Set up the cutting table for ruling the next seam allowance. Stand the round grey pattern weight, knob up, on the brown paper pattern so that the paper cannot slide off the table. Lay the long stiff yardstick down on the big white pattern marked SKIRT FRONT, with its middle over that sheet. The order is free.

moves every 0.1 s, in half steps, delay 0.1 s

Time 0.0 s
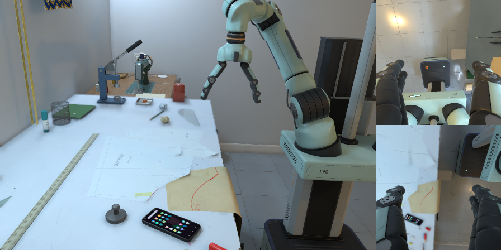C520 R539564509500600500600500499152t500408677i515590678m485590678e581499586 L655572417500600500400500501152t500592677i515409678m485409678e713491483

hold
R500494500 L500494500
R500480500e500482500 L500482500e500482500
R500464500e500464500 L500464500e500464500
R500452500e500454500 L502450499e500454500
R501450502e502454499 L502448499e501456502
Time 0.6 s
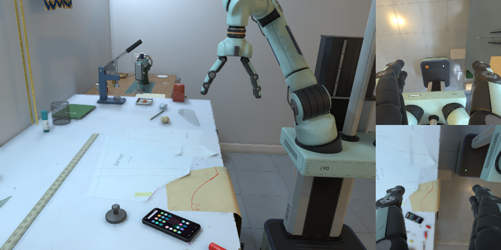C520 R538557509500600500600500498152t500408677i515590678m485590678e582493586 L655565417500600500400500502152t500592677i515409678m485409678e713485483

R500452500e502456499 L500452500e500456500
R502454499e500456500 L500456500e500458500
R502462499e498458501 L500464500e500458500
R500478500e497466503 L500478500e499464498
hold
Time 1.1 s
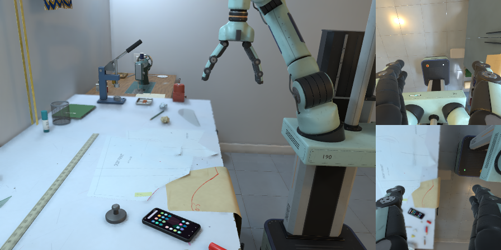C520 R539546509500600500600500498152t500408677i515590678m485590678e581482586 L655555417500600500400500501152t500592677i515409678m485409678e713474483

hold
hold
hold
hold
R488506487498516501500t500503500i500497500m500497500
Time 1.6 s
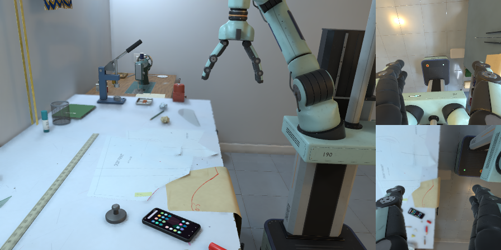C520 R539546509500600500600500498152t500408677i515590678m485590678e581482586 L655555417500600500400500501152t500592677i515409678m485409678e713474483

R473516472498534501500t500507500i500493500m500493500
R463524461498546501500t500510500i500490500m500490500
R458526456496554501500t500510500i500490500m500490500
R455528455497558503500t500509500i500490500m500490500
R453528455497558503500t500508500i500490500m500490500
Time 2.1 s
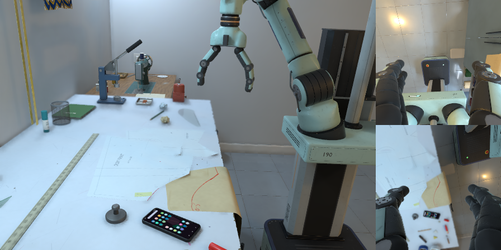C520 R529552499499600499590500457133t500421677i515577679m485577679e578477574 L655555417500600500400500501152t500592677i515409678m485409678e713473483

R455528455495558504500t500506499i500490499m500490499
R455526455495558504500t500506499i500490499m500490499
R455528455495558504500t500506500i500489500m500489500e487484435
R455528453494556502500t500507500i500489500m500489500
R455528453494556502500t500508500i500488500m500488500
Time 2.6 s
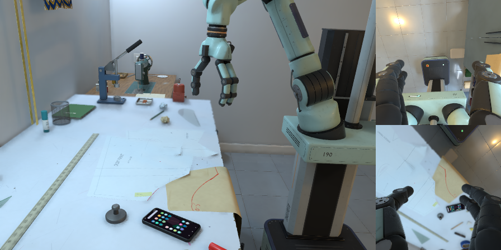C520 R517560486497600497556499417107t500431677i515561678m485561678e575471555 L655555417500600500400500501152t500592677i515409678m485409678e713473483

R455528455494558502500t500509500i500488500m500488500
R455528455494558502500t500509500i500489500m500489500
R455526455494556502500t500509500i500489500m500489500
R455526455494554502500t500509500i500488500m500488500
R456528457492554502500t500509500i500488500m500488500
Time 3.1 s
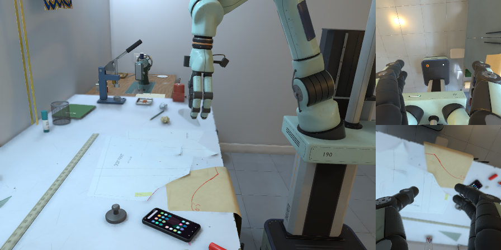C520 R506567474495600495508496400077t500444677i515544678m485544678e577468526 L655555417500600500400500501152t500592677i515409678m485409678e713473483

R456528457492556502500t500509500i500495500m500495500
R453528455492558500500t500510500i500495500m500495500
R453528453492558500500t500511500
R455530453492556500500t500503500i500499500m500499500
R455528453492556500500t500508499i500492499m500492499
